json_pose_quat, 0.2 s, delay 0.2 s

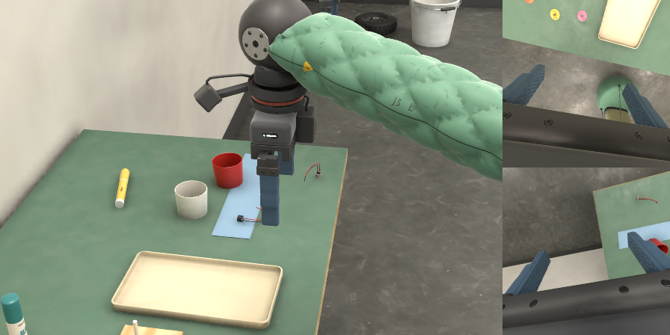R 689 -82 249, 0 0 -100, 0 100 0, 110. L 685 565 272, 0 0 -100, 0 -100 0, 110. Camera 552 1358 776, 18 -84 -51, -98 -19 -2
{"right": {"position": [0.689, -0.082, 0.249], "rotation": [0.001, 0.000, -1.000, 0.001], "gripper": 0.110}, "left": {"position": [0.685, 0.565, 0.272], "rotation": [0.000, -1.000, 0.000, 0.001], "gripper": 0.110}}

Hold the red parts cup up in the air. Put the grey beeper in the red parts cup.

{"right": {"position": [0.692, -0.079, 0.245], "rotation": [0.008, -0.013, -1.000, -0.006]}, "left": {"position": [0.684, 0.556, 0.268], "rotation": [0.000, -1.000, -0.009, -0.003], "gripper": 0.103}}
